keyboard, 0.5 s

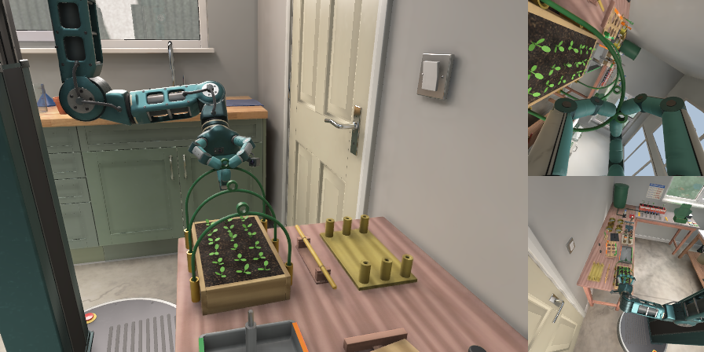R -68 212 591, 23 11 -97, 1 -99 -11, 11, tips 0 -9 135, 14 8 135, -15 9 136. Camera 374, 0 35 94, 100 0 0

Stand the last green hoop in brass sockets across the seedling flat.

> f13 x11
